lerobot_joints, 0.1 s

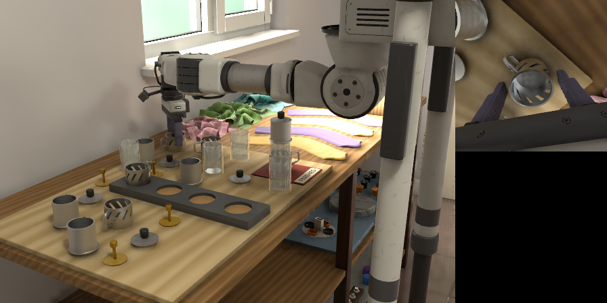R joints -5 89 97 53 87 84 80, 866 -250 51, 0 0 -100, 78 -62 0, 77. Torso joints 640. Base. Camera -80 953 540, 50 -80 -33, -85 -53 -2
{"j1.pos": -4.7, "j2.pos": 89.0, "j3.pos": 96.7, "j4.pos": 53.2, "j5.pos": 86.6, "j6.pos": 83.9, "j7.pos": 80.2, "grip.pos": 70, "t1.pos": 639.8, "forward.pos": 0.0, "left.pos": 0.0, "turn_left.pos": 0.0}

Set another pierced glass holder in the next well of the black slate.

{"j1.pos": -4.6, "j2.pos": 88.8, "j3.pos": 96.7, "j4.pos": 52.9, "j5.pos": 86.7, "j6.pos": 83.7, "j7.pos": 80.3, "grip.pos": 49, "t1.pos": 639.9, "forward.pos": -0.1, "left.pos": 0.1, "turn_left.pos": 0.0}
